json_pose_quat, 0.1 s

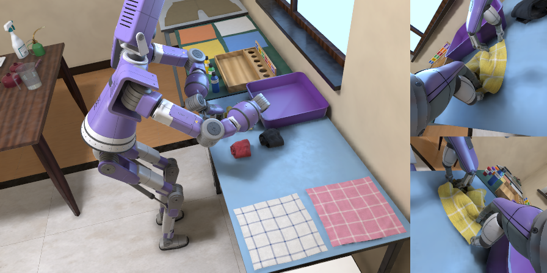R 537 -49 782, 8 7 -99, -23 97 5, 38, tips 15 20 124, 21 73 125, 4 73 125, -12 74 122. L 387 10 776, -4 14 -99, -93 -37 -2, 2, tips 15 -41 122, 21 -57 124, 4 -58 125, -13 -55 122. Base. Camera 203 -1318 1876, 6 75 -66, 97 -20 -13
{"right": {"position": [0.537, -0.049, 0.782], "rotation": [0.043, -0.115, 0.992, 0.030], "gripper": 0.038, "thumb": [0.015, 0.020, 0.124], "index": [0.021, 0.073, 0.125], "middle": [0.004, 0.073, 0.125], "ring": [-0.012, 0.074, 0.122]}, "left": {"position": [0.387, 0.010, 0.776], "rotation": [0.048, -0.827, 0.558, 0.055], "gripper": 0.002, "thumb": [0.015, -0.041, 0.122], "index": [0.021, -0.057, 0.124], "middle": [0.004, -0.058, 0.125], "ring": [-0.013, -0.055, 0.122]}, "base": [0.000, 0.000, 0.000]}

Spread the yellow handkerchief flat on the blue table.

{"right": {"position": [0.534, -0.048, 0.782], "rotation": [0.034, -0.127, 0.991, 0.035]}, "left": {"position": [0.387, 0.010, 0.775], "gripper": 0.000, "thumb": [0.016, -0.046, 0.121], "index": [0.021, -0.053, 0.123], "middle": [0.004, -0.057, 0.124]}}
